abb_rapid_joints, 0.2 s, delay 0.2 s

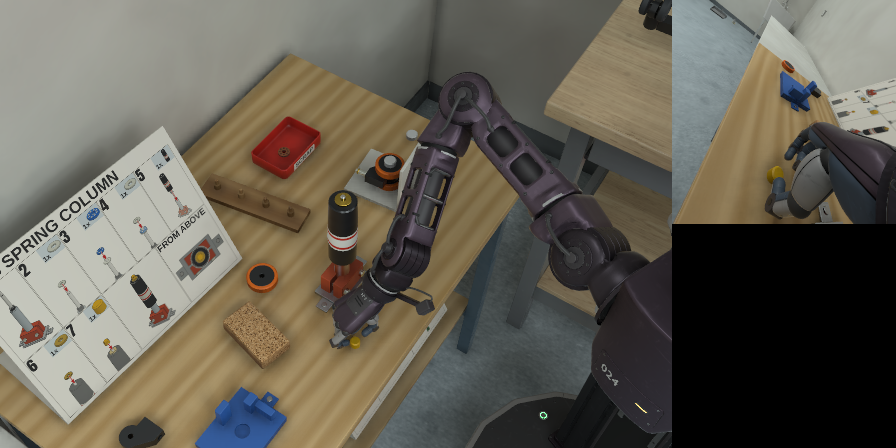R joints 36 103 -69 133 35 -37 68, 346 -358 18, 0 0 -100, 100 -7 0, 14, tips 14 20 90, 14 58 90, 5 37 61, -8 34 55, -18 33 49. Torso joints 541. Base. Camera 752 194 1283, -33 -50 -80, -83 55 0
MoveAbsJ [36.1,103.2,-68.5,132.7,35.0,-36.8,68.0], vmax, fine, tool0;
g_MoveTo 14.5;
Set_thumb [13.8,20.4,89.5];
Set_index [14.2,58.2,90.4];
Set_middle [5.0,36.8,61.4];
Set_ring [-8.4,33.9,54.8];
Set_little [-17.8,32.9,49.4];
Set_torso [541.0];
Set_base [0.0,0.0,0.0];

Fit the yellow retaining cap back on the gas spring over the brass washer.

MoveAbsJ [35.9,101.6,-70.7,131.6,31.0,-36.5,70.5], vmax, fine, tool0;
g_MoveTo 14.6;
Set_thumb [13.8,20.1,90.5];
Set_index [14.3,58.6,91.5];
Set_middle [5.2,36.8,62.4];
Set_ring [-8.4,33.7,55.8];
Set_little [-17.6,32.6,49.9];
Set_base [0.0,-0.1,0.0];
